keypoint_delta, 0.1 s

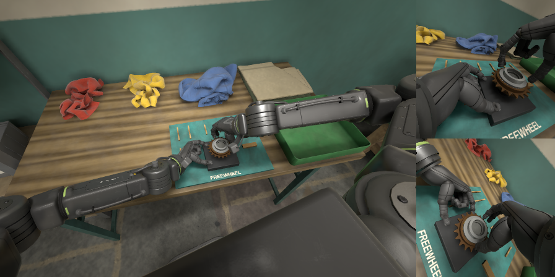R 48 480 333, 0 100 1, -65 0 76, 53, tips 7 6 104, 20 72 105, 5 72 105, -8 33 56, -18 33 50. L -5 529 315, 80 57 17, 20 0 -98, 39, tips 15 -4 104, 14 -75 105, 5 -37 61, -8 -34 54, -18 -33 49. Base. Head -23 54. Camera 568, 0 81 58, 100 0 0

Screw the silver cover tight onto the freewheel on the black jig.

R495501491503499495497499502t505499501i500500500m500500500r500500500l500500500 L500503501499500503500501494t497500500i498500500m500500500r500500500l500500500 B500500500
